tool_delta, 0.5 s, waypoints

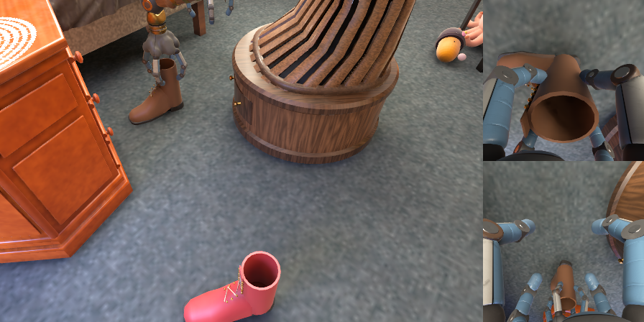R -123 557 1309, 0 100 0, 13 0 -99, 124, tips 0 -72 179, 72 0 179, 0 72 179, -72 0 179. L -291 705 1077, 0 100 0, 22 0 98, 76, tips 0 48 179, 48 -1 179, 1 -48 179, -47 0 178. Camera 867, 1 75 66, 100 -1 0

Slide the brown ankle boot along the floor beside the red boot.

R500500499500500500501t500500500i501500500m500501500r499500500 L428434497500500499485t500473489i462501483m500537483r535500484
